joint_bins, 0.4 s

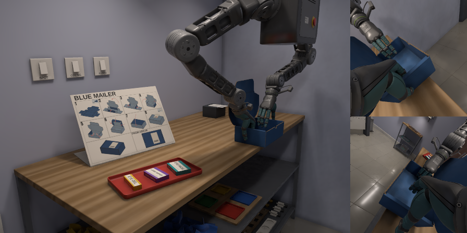R joints -1 55 -79 129 15 -42 -12, 84 -82 846, 0 -7 -100, 1 100 -7, 96, tips 15 -12 123, 21 106 124, 4 104 126, -13 107 121. L joints 51 50 -131 122 10 -28 13, 109 129 810, 3 10 -99, 16 98 11, 5, tips 17 -39 122, 20 -59 124, 4 -59 124, -12 -58 121. Torso joints 508. Base. Camera -395 1251 1194, 62 -75 -23, -77 -64 -2

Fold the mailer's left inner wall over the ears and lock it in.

101 125 137 150 82 116 174 231 128 133 129 128 124 129 128 126 128 128 125 128 128 128 128 128 128 128 128 0 128 128 128 128 128 128 128 128 128 128 128 128 128 128 128 128
